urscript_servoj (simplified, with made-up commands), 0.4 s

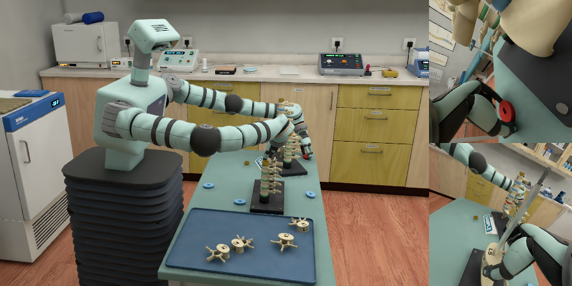R joints 92 36 -72 69 141 -72 -6, 547 24 138, -35 10 -93, 27 96 0, 33, tips 13 8 104, 13 70 105, 6 37 54. L joints 69 42 -26 25 110 -76 -68, 692 376 12, 21 10 -97, -46 89 0, 29, tips 12 -10 104, 12 -66 105, 5 -37 62. Torso joints 179. Base. Camera 665 -1331 724, -21 91 -36, 97 22 -1
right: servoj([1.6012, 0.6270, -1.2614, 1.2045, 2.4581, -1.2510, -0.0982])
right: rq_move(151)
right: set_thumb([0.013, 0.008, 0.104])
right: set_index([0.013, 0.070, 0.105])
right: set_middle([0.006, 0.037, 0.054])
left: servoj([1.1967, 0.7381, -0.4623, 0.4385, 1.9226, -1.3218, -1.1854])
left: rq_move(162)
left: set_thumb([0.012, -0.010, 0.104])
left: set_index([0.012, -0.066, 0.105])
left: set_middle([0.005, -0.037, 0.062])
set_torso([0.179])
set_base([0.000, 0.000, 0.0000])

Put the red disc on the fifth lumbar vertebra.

right: servoj([1.6612, 0.8827, -1.2791, 1.4402, 2.3409, -1.1149, 0.1647])
right: rq_move(145)
right: set_thumb([0.013, 0.006, 0.104])
right: set_index([0.013, 0.072, 0.105])
right: set_middle([0.006, 0.037, 0.062])
left: servoj([1.2017, 0.8195, -0.4627, 0.6219, 1.9248, -1.4119, -1.0134])
left: rq_move(219)
left: set_thumb([0.013, -0.021, 0.103])
left: set_index([0.014, -0.055, 0.104])
left: set_middle([0.005, -0.037, 0.060])
set_base([0.000, 0.000, 0.0001])
